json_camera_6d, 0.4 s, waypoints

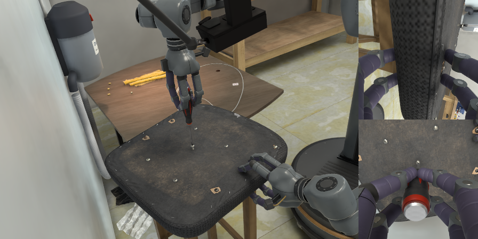R 22 -49 986, 13 83 54, 45 44 -78, 0, tips 24 -10 175, 22 8 174, -22 7 174, -22 -9 174. L 219 177 979, -49 2 87, -38 -90 -20, 63, tips 22 46 175, 22 -37 174, -22 -36 174, -22 46 175. Camera 873, -14 -83 -54
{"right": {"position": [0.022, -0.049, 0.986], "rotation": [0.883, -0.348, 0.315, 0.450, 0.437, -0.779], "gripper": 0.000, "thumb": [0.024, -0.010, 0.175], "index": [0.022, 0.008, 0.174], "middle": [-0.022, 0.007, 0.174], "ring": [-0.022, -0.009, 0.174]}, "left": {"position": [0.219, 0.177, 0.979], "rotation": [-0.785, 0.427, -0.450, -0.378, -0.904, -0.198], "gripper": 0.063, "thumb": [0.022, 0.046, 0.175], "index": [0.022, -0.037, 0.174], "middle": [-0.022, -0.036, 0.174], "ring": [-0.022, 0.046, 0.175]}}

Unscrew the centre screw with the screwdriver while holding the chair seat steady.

{"right": {"position": [0.022, -0.048, 0.987], "rotation": [0.989, -0.074, -0.131, -0.069, 0.555, -0.829], "gripper": 0.000, "thumb": [0.022, 0.000, 0.171], "index": [0.021, -0.007, 0.167], "middle": [-0.022, -0.007, 0.167], "ring": [-0.023, 0.007, 0.166]}, "left": {"position": [0.219, 0.179, 0.980], "rotation": [-0.788, 0.420, -0.449, -0.384, -0.907, -0.175], "gripper": 0.049, "thumb": [0.022, 0.015, 0.167], "index": [0.023, 0.006, 0.157], "middle": [-0.021, 0.007, 0.155], "ring": [-0.023, -0.003, 0.161]}}
